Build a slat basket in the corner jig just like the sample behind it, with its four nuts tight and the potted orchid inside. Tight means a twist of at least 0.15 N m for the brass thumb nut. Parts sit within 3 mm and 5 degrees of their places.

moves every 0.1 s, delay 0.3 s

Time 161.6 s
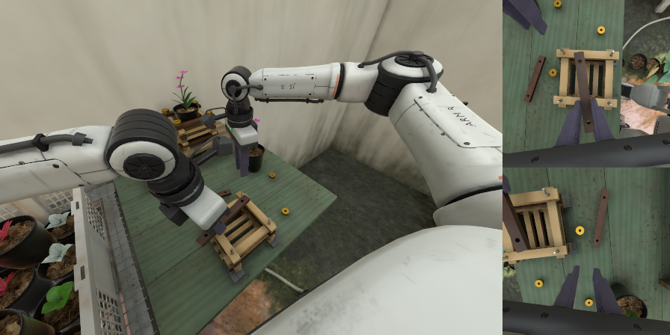C543 R493596348500600499460500592028e565524327 L482593297513598516575500434019e402529258

L508501499
hold
L500500500
hold
L500500499
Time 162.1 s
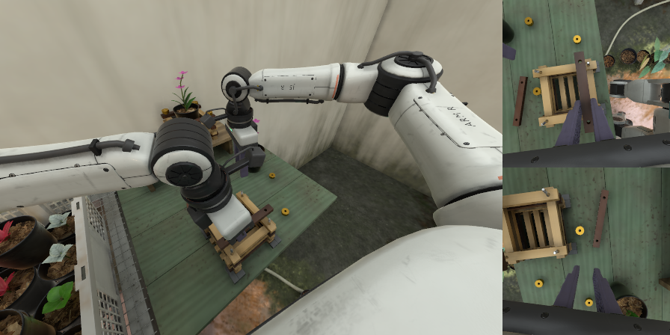C543 R493597348500600499460500592028e565524327 L492595295516598513563500423019e410530263

L502501496
L505502494
L507504493
L506506493500500501500
L503507496
L501507499
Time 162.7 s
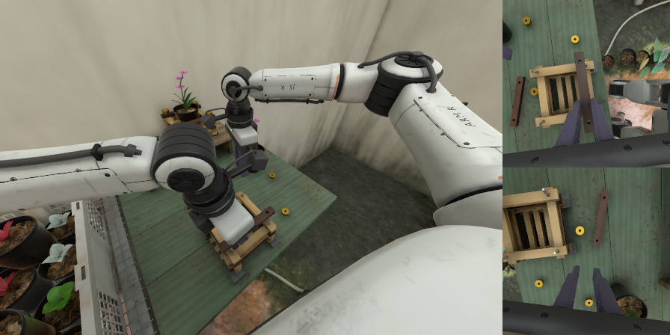C543 R493597348500600499460500592028e565524327 L494596293516598513564500423019e410530264

L500506500
L500505500
L500503500
hold
hold
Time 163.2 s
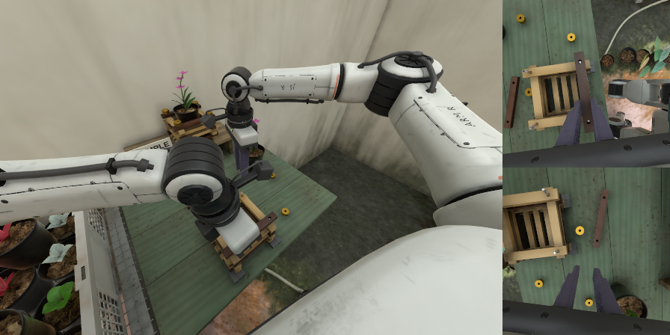C543 R493597348500600499460500592028e565524327 L495599292516598513564500423019e412531265

L500504500
L500508500
L500509500
L500507500500500500515
L500505500500500500509
